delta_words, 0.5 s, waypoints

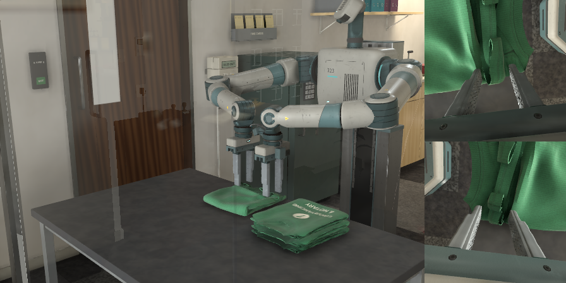R 104 565 1726, -1 100 0, -74 0 -67, 50. L 196 566 1611, 0 100 0, 75 0 67, 51. Base. Camera 610, 0 23 97, 100 2 0

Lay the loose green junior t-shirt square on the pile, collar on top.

R down 9 near 1 tipaway 0 L down 8
